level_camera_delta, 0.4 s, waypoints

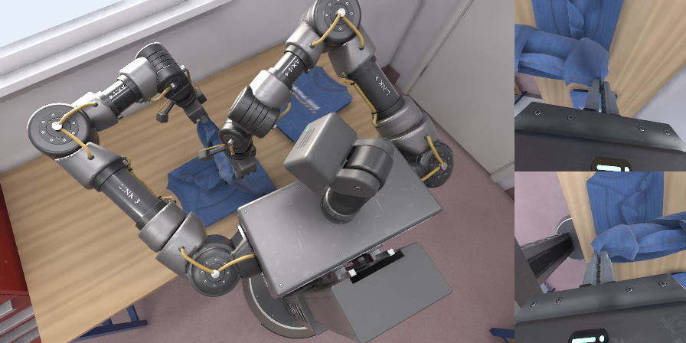R -70 760 340, -9 99 -6, -52 1 85, 4. L -184 762 527, 20 97 12, -52 1 85, 6. Base. Camera 1021, -2 91 41, 100 2 0

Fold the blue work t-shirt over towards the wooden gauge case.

R502500503500501500496 L504500504501501500498 B500500511
